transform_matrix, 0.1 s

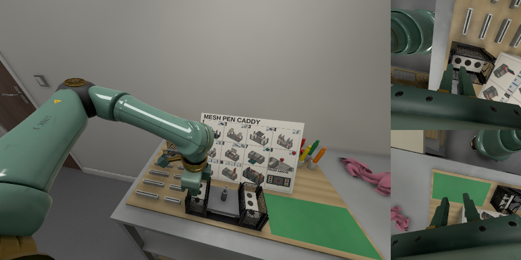R 434 -328 281, -1 0 -100, -58 81 0, 29. L 372 132 151, 0 -1 -100, 98 18 0, 13. Base. Camera 150 34 546, 76 33 -56, 39 -92 0
right matrix: -0.815 -0.580 -0.009 0.434 -0.580 0.815 -0.002 -0.328 0.009 0.004 -1.000 0.281; gripper: 0.029
left matrix: -0.185 0.983 -0.004 0.372 0.983 0.185 -0.005 0.132 -0.004 -0.005 -1.000 0.151; gripper: 0.013
base: 0.000 0.000 0.000

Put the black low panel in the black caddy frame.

right matrix: -0.815 -0.580 -0.010 0.434 -0.580 0.815 -0.003 -0.327 0.009 0.003 -1.000 0.280
left matrix: -0.185 0.983 -0.005 0.403 0.983 0.185 -0.005 0.166 -0.004 -0.005 -1.000 0.151; gripper: 0.023
